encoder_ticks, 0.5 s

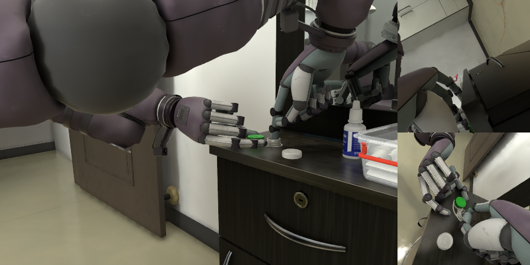R joints 55 68 98 56 -75 91 -49, 656 -510 649, -10 -12 -99, 61 78 -15, 0, tips 34 88 106, 29 117 140, 6 31 67, -9 30 62, -21 30 57. L joints -14 87 32 54 -129 -38 -22, 671 -414 637, 55 -81 -21, 82 57 -3, 35, tips 15 -6 139, 15 -78 140, 6 -35 80, -9 -32 70, -22 -32 63. Torso joints 182. Camera 92 -680 789, 81 54 -21, 55 -84 -4
2669,2827,3168,2688,1194,3086,1490,0,34,88,106,29,117,140,6,31,67,-9,30,62,-21,30,57,1891,3042,2410,2665,575,1611,1796,35,15,-6,139,15,-78,140,6,-35,80,-9,-32,70,-22,-32,63,182

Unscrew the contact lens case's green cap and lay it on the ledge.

2667,2827,3157,2692,1185,3089,1491,0,34,88,105,30,113,142,6,31,67,-9,30,61,-21,30,57,1890,3042,2409,2665,575,1610,1797,33,15,-4,139,15,-67,140,7,-35,80,-9,-32,70,-22,-32,63,181
